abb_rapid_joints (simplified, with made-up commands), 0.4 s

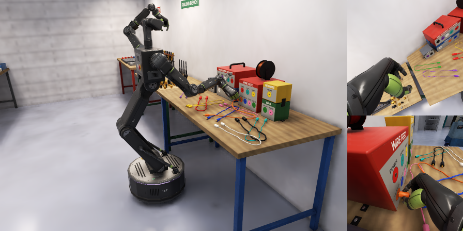R joints 40 8 -26 66 -26 -86 125, 652 -276 863, 61 -5 -79, -8 -100 0, 0, tips 10 38 123, 15 62 126, 6 45 63, -10 43 56, -22 42 51. L joints 26 130 18 89 129 -94 11, 279 407 1405, 0 0 -100, -100 0 0, 19, tips 15 -23 124, 15 -70 126, 6 -44 74, -10 -40 66, -21 -39 60. Torso joints 448. Base. Camera -450 -1950 1457, 29 89 -34, 94 -33 -5
T_ROB_R: MoveAbsJ [40.0,8.1,-26.4,65.6,-26.0,-85.5,125.3], v10, fine, tool0;
T_ROB_R: g_MoveTo 0.4;
T_ROB_R: Set_thumb [9.9,38.2,122.7];
T_ROB_R: Set_index [15.2,62.4,125.9];
T_ROB_R: Set_middle [6.4,44.8,62.5];
T_ROB_R: Set_ring [-9.9,43.1,56.2];
T_ROB_R: Set_little [-22.1,42.1,50.9];
T_ROB_L: MoveAbsJ [26.5,129.6,17.6,89.2,128.8,-93.6,10.6], v10, fine, tool0;
T_ROB_L: g_MoveTo 19.3;
T_ROB_L: Set_thumb [14.6,-22.8,124.2];
T_ROB_L: Set_index [14.9,-70.3,125.7];
T_ROB_L: Set_middle [6.4,-43.8,74.5];
T_ROB_L: Set_ring [-10.1,-40.1,65.9];
T_ROB_L: Set_little [-21.5,-39.1,59.5];
Set_torso [448.2];
Set_base [0.0,0.0,0.0];

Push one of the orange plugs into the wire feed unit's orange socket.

T_ROB_R: MoveAbsJ [41.7,7.1,-26.6,62.3,-26.1,-83.3,125.9], v40, fine, tool0;
T_ROB_R: g_MoveTo 0.0;
T_ROB_R: Set_thumb [19.2,69.0,107.2];
T_ROB_R: Set_index [22.4,24.9,106.6];
T_ROB_R: Set_middle [6.3,44.7,62.6];
T_ROB_R: Set_ring [-10.0,43.0,56.1];
T_ROB_R: Set_little [-21.8,42.2,51.0];
T_ROB_L: MoveAbsJ [26.1,129.6,17.6,89.1,128.7,-93.4,10.5], v10, fine, tool0;
T_ROB_L: g_MoveTo 19.0;
T_ROB_L: Set_thumb [14.6,-22.9,124.2];
T_ROB_L: Set_index [14.8,-70.3,125.7];
T_ROB_L: Set_middle [6.3,-43.8,74.6];
T_ROB_L: Set_ring [-10.1,-40.2,65.7];
T_ROB_L: Set_little [-21.2,-39.1,59.6];
